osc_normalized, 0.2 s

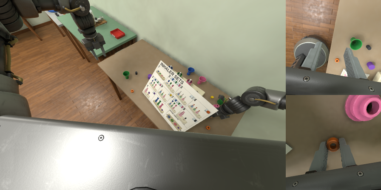R 349 -466 873, 1 0 -100, 26 -96 0, 24. L 609 330 1112, 0 0 -100, 71 -71 0, 45. Camera 114 5 1541, 47 4 -88, 9 -100 0

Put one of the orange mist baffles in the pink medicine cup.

[0.168, 0.114, 0.109, 0.000, 0.000, 0.000, 0.67, 0.000, 0.000, 0.000, 0.000, 0.000, 0.000, 0.18]
